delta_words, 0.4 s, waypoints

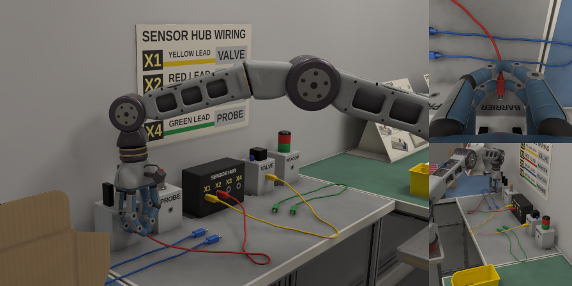R -155 448 1025, 8 99 -7, -65 0 -76, 0, tips 19 -2 146, 18 7 148, -18 12 146, -18 -12 146. Camera 513, 0 24 97, 100 -1 0

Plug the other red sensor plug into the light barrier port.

R left 8 up 2 away 8 tipaway 0t500524485i500462475m500466480r500533480
